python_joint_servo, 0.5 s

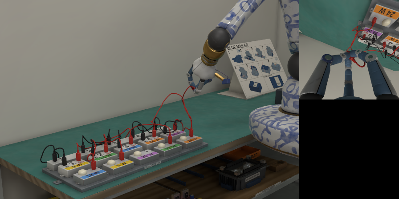R joints -69 11 0 124 -49 56 28, 337 275 213, 59 -22 -78, 30 95 -4, 3, tips 0 -6 143, 11 3 145, -10 3 145. Torso joints 491. Base. Camera -797 1572 599, 71 -66 -24, -69 -73 -2
arm.servo_j([-1.198, 0.197, -0.001, 2.168, -0.864, 0.972, 0.491])
arm.gripper.move(0.003)
arm.move_thumb(0.000, -0.006, 0.143)
arm.move_index(0.011, 0.003, 0.145)
arm.move_middle(-0.010, 0.003, 0.145)
torso.move(0.491)
base.move(0.000, 0.000, 0.000)

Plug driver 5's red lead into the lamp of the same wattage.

arm.servo_j([-1.405, 0.449, -0.072, 1.897, -0.852, 0.918, 1.487])
arm.gripper.move(0.009)
arm.move_thumb(0.000, 0.001, 0.139)
arm.move_index(-0.017, -0.005, 0.125)
arm.move_middle(0.017, -0.005, 0.125)
